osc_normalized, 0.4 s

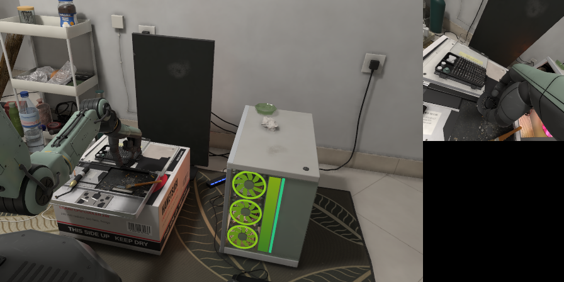R 61 584 307, 0 0 -100, 28 96 0, 23, tips 19 27 149, 19 85 150, 8 54 76, -14 52 68. Camera 532 -326 943, -16 86 -49, 98 21 5

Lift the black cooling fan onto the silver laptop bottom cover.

[0.212, 0.507, -0.004, 0.000, 0.004, 0.124, 0.86, 0.000, 0.000, 0.000, 0.000, 0.000, 0.000, 0.000, 0.000, 0.000, 0.000, 0.000, 0.000]
